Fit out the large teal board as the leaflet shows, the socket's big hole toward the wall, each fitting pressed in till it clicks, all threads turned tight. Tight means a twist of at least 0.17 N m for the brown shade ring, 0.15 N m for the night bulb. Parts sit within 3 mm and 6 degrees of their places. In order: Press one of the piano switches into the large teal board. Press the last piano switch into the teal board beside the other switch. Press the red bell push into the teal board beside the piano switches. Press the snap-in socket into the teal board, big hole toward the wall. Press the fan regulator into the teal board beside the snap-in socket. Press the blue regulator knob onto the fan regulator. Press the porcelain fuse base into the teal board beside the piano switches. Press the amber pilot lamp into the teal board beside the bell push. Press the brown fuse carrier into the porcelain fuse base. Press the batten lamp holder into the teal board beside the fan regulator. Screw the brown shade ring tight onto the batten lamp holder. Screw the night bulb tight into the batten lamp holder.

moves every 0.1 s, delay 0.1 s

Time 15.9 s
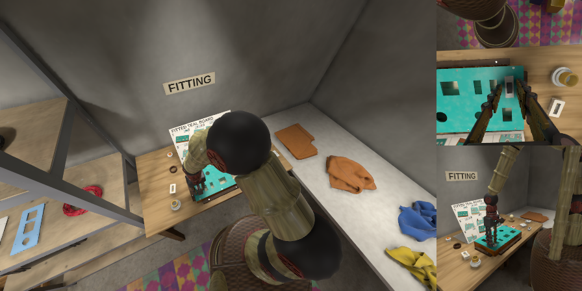C553 R465705327500600500410500457036e503548290

R514482502501502501500
R527487506503506502500
R538493510505511504500
R544498509507514506500
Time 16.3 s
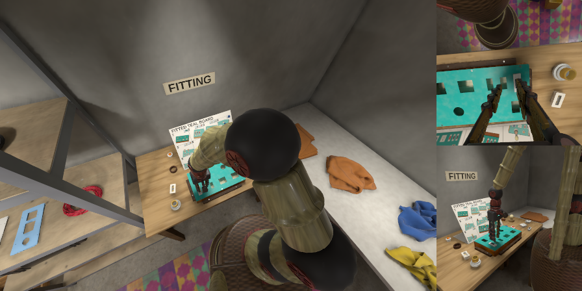C553 R473698329497600504407499463036e511543285

R544500509508515506500
R541500509509515506500
R539500509509515505500
R538501508509516505500
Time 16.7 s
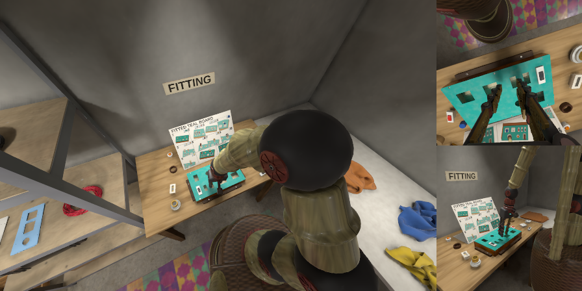C553 R491698334489598517402492483036e523540281

R537501508509516505500
R536501508509515505500
R537500509509515505500
R539500510509516504500
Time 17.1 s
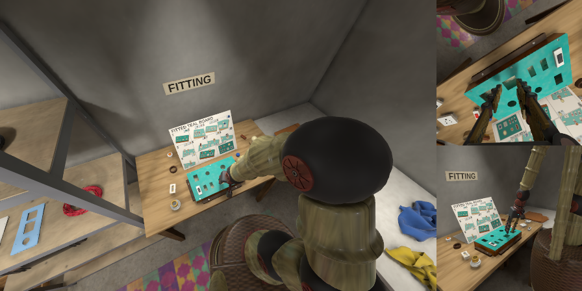C553 R505698338487594532401484505036e530539277

R540500510508516504500e512501497
R539501509508516504500e511502497
R538502508508517504500
R539501508508517503500
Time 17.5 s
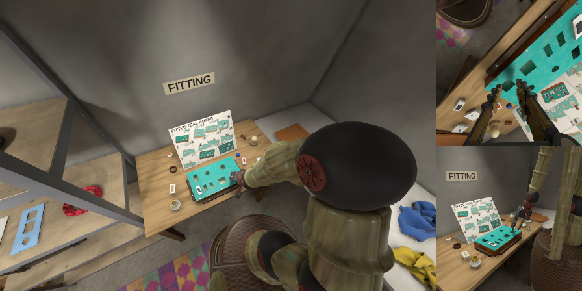C553 R520697342489589545406475525036e535539275

R540500509508517503500
R541502509506518503500
R543503509504519502500
R546503510502519502500
